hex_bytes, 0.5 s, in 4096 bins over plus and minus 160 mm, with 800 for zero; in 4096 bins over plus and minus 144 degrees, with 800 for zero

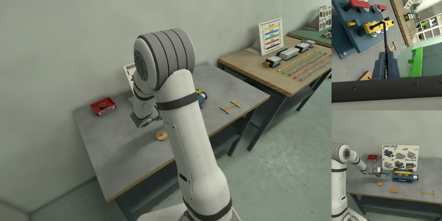R 47 529 598, 66 32 68, 47 -88 -4, 4. Base. Camera 696, 0 69 73, 100 0 0

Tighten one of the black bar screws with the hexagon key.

7A083683C80B8177F0FFF800800800
